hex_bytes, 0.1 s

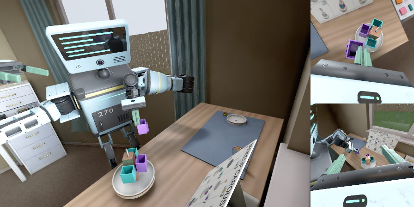R -429 43 468, 94 34 1, 3 -6 -100, 110. L -134 339 561, 7 84 -53, -99 0 -12, 2. Base. Camera 589, -6 40 91, 99 14 0

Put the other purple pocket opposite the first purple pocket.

80080080080080080000085292380D7E0805823F82800800800
